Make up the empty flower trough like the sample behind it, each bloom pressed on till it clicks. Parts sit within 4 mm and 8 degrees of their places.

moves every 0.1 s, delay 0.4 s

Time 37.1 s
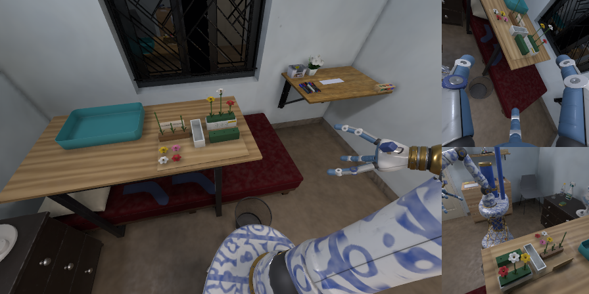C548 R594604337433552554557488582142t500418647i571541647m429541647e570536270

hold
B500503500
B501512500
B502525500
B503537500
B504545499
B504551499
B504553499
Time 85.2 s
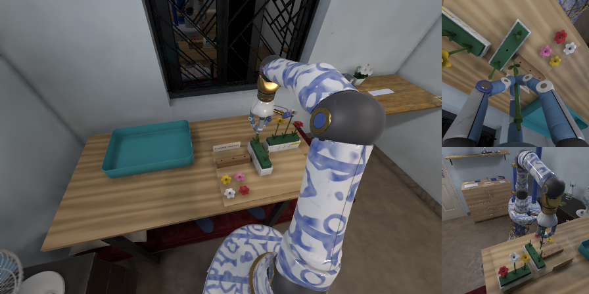C548 R542620384499600500408500460001t500492646i508504647m493503647e550543304

hold
hold
R500500500
hold
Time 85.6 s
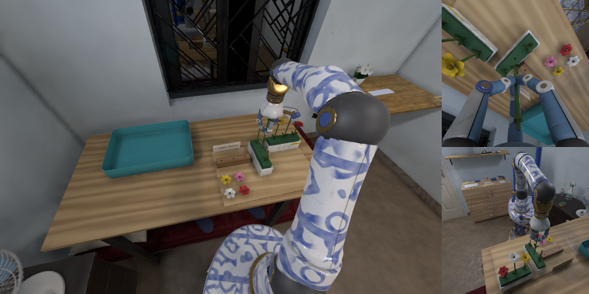C548 R549623385500600500411500454001t500492646i508504647m493503647e553544305

hold
R500501500
R501503500
R501505500
R502505500
R502505499
R501505499
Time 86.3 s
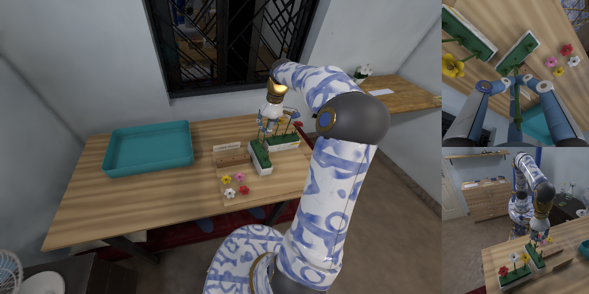C548 R549623385500600500411500454001t500492646i508504647m493503647e553544305

R500505500
R500506500
R501506500
R501505500
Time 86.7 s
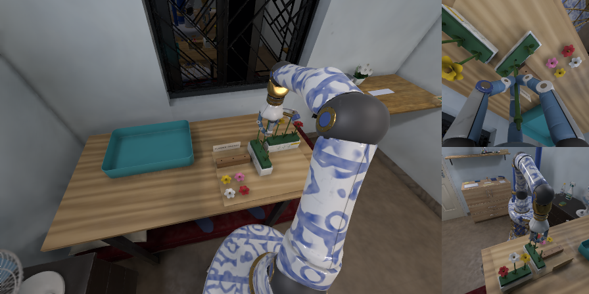C548 R550625385500600500411500454001t500492646i508504647m493503647e553545305

R500505500
R500499500
R500499500
hold
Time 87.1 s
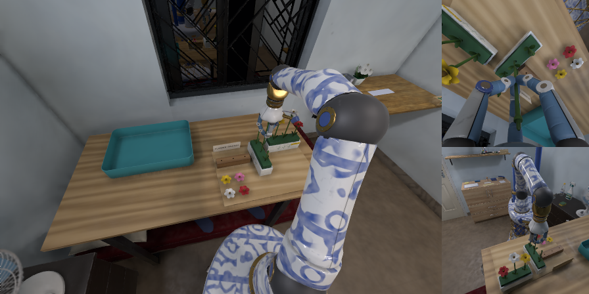C548 R550628385500600500411500454001t500492646i508504647m493503647e553545306

hold
hold
hold
R499495500
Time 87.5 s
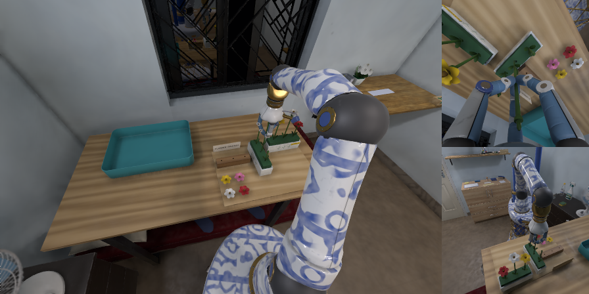C548 R550628385500600500411500454001t500492646i508504647m493503647e553545306

R498490501
R497488501i486494492m513496493
R498490501
hold
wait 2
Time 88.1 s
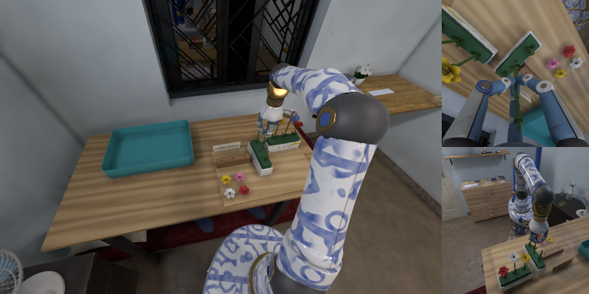C548 R550626385500600500411500454001t500492646i508504647m493503647e553545305

hold
hold
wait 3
R501503500
R502505500
